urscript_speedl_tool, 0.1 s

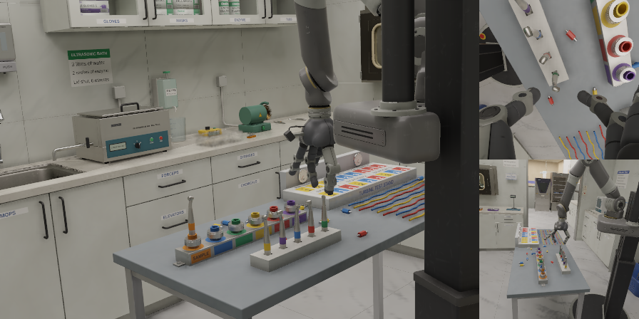R 197 357 1436, -1 100 1, -31 -1 95, 61, tips 0 -43 176, 30 123 159, 0 41 178, -30 125 156. Base. Camera 1338, -1 19 98, 100 6 0

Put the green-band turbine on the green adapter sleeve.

speedl(in_tool([0.001, -0.002, 0.004, 0.00, 0.00, -0.23]), a=5)
rq_move(151)
set_thumb([0.000, 0.000, 0.000])
set_index([0.000, 0.000, 0.000])
set_middle([0.000, 0.000, 0.000])
set_ring([0.000, 0.000, 0.000])
set_base([0.000, 0.000, 0.00])
